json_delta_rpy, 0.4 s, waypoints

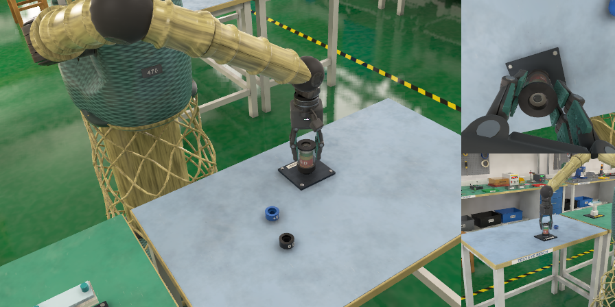R 546 284 81, -1 1 -100, -51 -86 0, 48. Base. Camera 1416 -327 852, -74 33 -59, 46 88 -9

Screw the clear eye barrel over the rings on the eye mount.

{"arm": {"position": {"x": 1.1, "y": -2.0, "z": -1.2}, "rotation": {"roll": -0.8, "pitch": -0.2, "yaw": -32.8}, "grip": 0.37}, "base": {"forward": 0.6, "left": 0.0, "turn_left": 0.0}}
